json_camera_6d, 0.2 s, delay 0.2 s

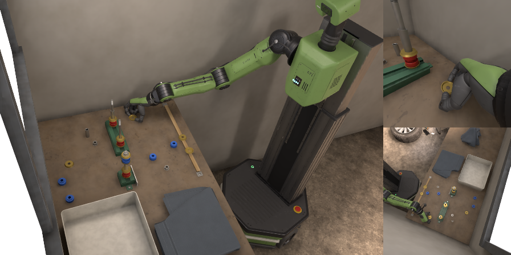R -277 -40 1794, -36 84 41, -79 -50 35, 19, tips 17 22 106, 18 68 107, 6 44 71, -10 40 63. Base. Camera 2109, 11 -68 -73
{"arm": {"position": [-0.277, -0.040, 1.794], "rotation": [-0.499, 0.201, -0.843, -0.790, -0.505, 0.347], "gripper": 0.019, "thumb": [0.017, 0.022, 0.106], "index": [0.018, 0.068, 0.107], "middle": [0.006, 0.044, 0.071], "ring": [-0.010, 0.040, 0.063]}, "base": [0.000, 0.000, 0.000]}

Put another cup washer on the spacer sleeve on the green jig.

{"arm": {"position": [-0.285, -0.057, 1.766], "rotation": [-0.506, 0.198, -0.840, -0.785, -0.509, 0.353], "gripper": 0.014, "thumb": [0.016, 0.024, 0.105], "index": [0.018, 0.063, 0.106], "middle": [0.006, 0.044, 0.066], "ring": [-0.010, 0.041, 0.059]}, "base": [0.000, 0.000, 0.000]}
